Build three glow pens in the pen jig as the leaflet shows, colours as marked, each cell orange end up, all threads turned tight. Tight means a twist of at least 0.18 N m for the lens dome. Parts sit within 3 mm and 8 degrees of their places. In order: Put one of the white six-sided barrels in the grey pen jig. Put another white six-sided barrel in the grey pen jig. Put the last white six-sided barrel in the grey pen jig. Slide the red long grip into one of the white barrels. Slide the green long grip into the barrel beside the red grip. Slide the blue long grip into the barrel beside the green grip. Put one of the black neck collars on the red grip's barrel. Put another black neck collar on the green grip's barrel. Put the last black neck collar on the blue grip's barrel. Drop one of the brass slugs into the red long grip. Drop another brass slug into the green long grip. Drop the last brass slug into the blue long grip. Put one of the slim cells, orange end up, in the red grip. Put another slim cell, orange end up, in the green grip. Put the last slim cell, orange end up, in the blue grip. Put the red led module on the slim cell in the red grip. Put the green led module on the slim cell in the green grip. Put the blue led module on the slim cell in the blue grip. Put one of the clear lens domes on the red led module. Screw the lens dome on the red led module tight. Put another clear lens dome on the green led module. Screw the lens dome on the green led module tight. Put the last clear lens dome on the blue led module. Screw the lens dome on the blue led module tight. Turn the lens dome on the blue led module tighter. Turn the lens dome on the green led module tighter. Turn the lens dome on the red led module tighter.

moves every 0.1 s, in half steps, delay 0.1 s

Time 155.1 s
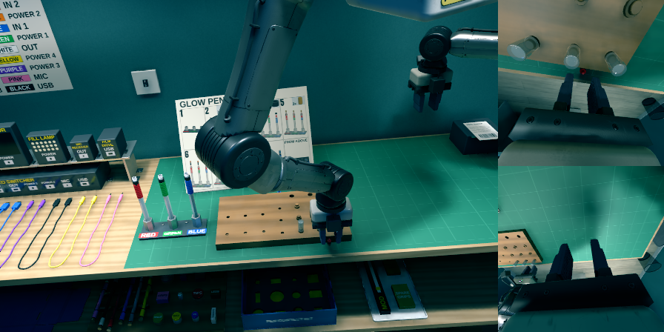C534 R613634504500600500600500508032e682579461 L535684435500600500600500499027e485587394

hold
L499514501
L499528501e508508514
L499532501
L499526501
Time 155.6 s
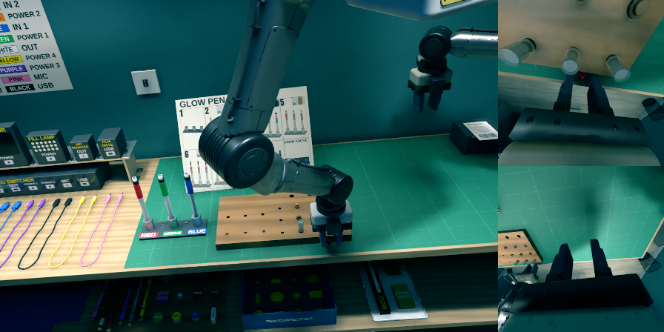C534 R613634504500600500600500508032e682579461 L535687435500600500600500499027e487588396

L500514500
hold
hold
L500500500500500500482
hold
hold
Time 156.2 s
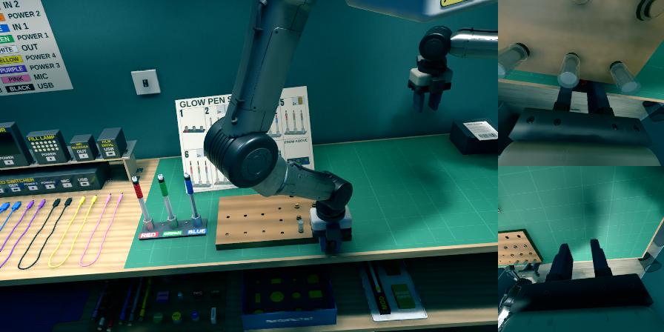C534 R613634504500600500600500508032e682579461 L535690435500600500600500499027e488589397

hold
hold
hold
L500496500
L499474501500500500497
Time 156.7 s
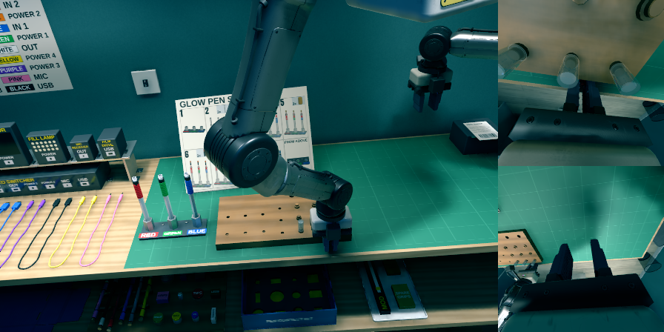C534 R613634504500600500600500508032e682579461 L535690435500600500600500499010e488589397

L494448500
L476426504
L455418508
L426428516e424454490
L408446519e422450497
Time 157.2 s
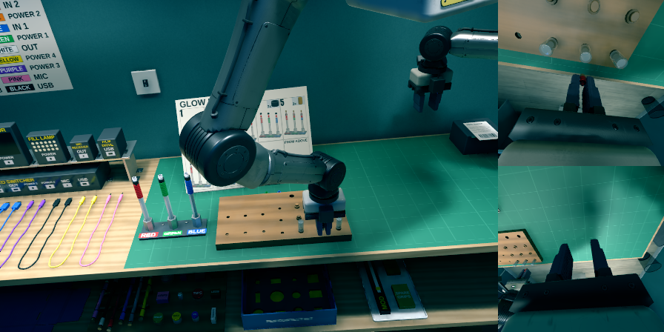C534 R613634504500600500600500508032e682579461 L531677436500600500600500500009e479584393

L396456522e425448500
L398456521
L398456521
L398456521
L398458521
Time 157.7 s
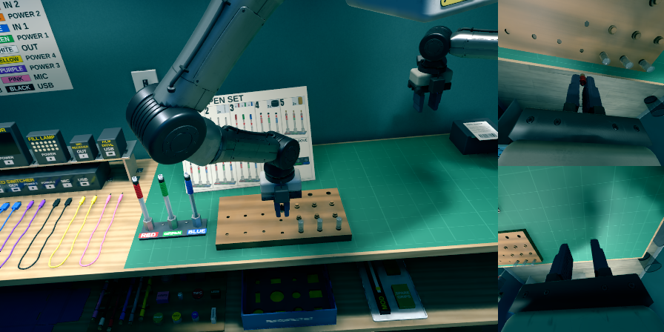C534 R613634504500600500600500508032e682579461 L506664441500600500600500499009e461570392

L398456521
L398456521
L398456521
L398456521
L399458519
